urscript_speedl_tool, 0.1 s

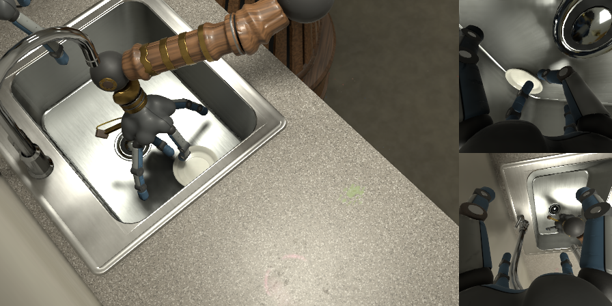R -426 917 633, 0 100 0, 98 0 -20, 195, tips 0 -110 179, 109 0 179, 0 109 179, -109 0 179. L -155 1307 602, 38 90 -23, -77 44 46, 19, tips 0 19 179, 125 0 171, 0 -20 179, -125 0 171. Camera 1342, -2 91 42, 100 2 0

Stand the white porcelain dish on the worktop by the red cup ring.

speedl(in_tool([0.000, 0.000, 0.000, 0.00, 0.00, 0.00]), a=5) # right
rq_move(0) # right
set_thumb([0.000, 0.000, 0.000]) # right
set_index([0.000, 0.000, 0.000]) # right
set_middle([0.000, 0.000, 0.000]) # right
set_ring([0.000, 0.000, 0.000]) # right
speedl(in_tool([0.003, -0.008, 0.041, 0.00, 0.00, 0.00]), a=5) # left
rq_move(229) # left
set_thumb([0.000, 0.000, 0.000]) # left
set_index([0.000, 0.000, 0.000]) # left
set_middle([0.000, 0.000, 0.000]) # left
set_ring([0.000, 0.000, 0.000]) # left
